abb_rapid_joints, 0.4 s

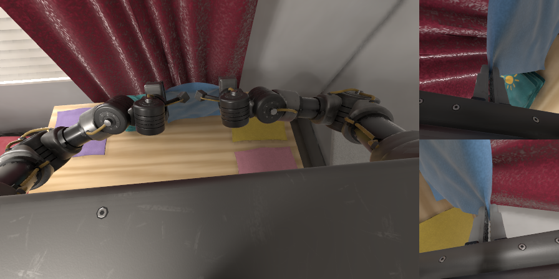R joints 49 26 -80 123 -12 -96 3, 526 -91 1105, 81 0 -58, 58 0 81, 5. L joints 40 28 -65 125 -31 -94 8, 525 119 1105, 81 0 -58, -58 0 -81, 4. Torso joints 944. Base. Camera 110 -5 1616, 40 -4 -91, -9 -100 0
T_ROB_R: MoveAbsJ [48.5,26.1,-79.8,122.6,-12.3,-96.0,3.0], vmax, fine, tool0;
T_ROB_R: g_MoveTo 5.5;
T_ROB_L: MoveAbsJ [39.6,27.7,-64.6,124.8,-30.9,-94.4,8.4], vmax, fine, tool0;
T_ROB_L: g_MoveTo 4.0;
Set_torso [943.9];
Set_base [0.0,0.0,0.0];

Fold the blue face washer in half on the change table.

T_ROB_R: MoveAbsJ [47.8,26.3,-84.9,124.8,-14.1,-98.6,9.1], vmax, fine, tool0;
T_ROB_R: g_MoveTo 6.9;
T_ROB_L: MoveAbsJ [37.9,28.7,-68.9,127.2,-32.5,-96.5,14.1], vmax, fine, tool0;
T_ROB_L: g_MoveTo 0.0;
Set_base [-0.1,0.0,0.0];
